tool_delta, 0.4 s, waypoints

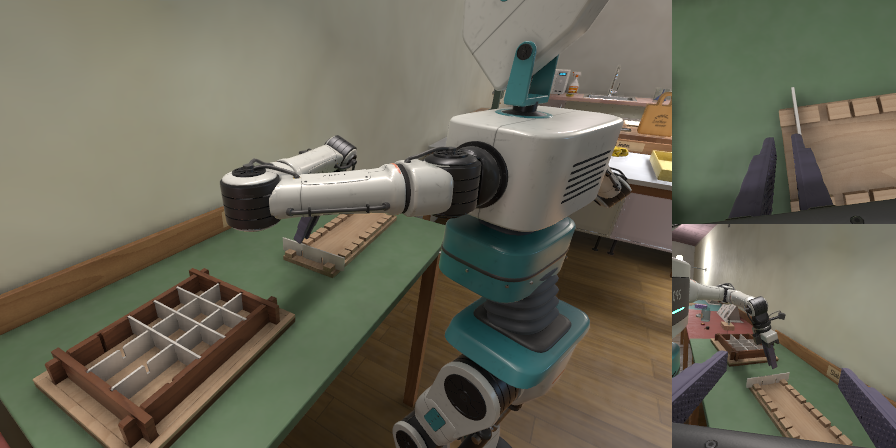R 393 213 1055, -91 7 -41, -42 -3 91, 128. L -80 441 823, -35 91 21, 52 0 85, 19. Base. Camera 538, 1 44 90, 100 -2 0

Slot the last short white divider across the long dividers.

R500500500 L493521497500500500500 B500500500
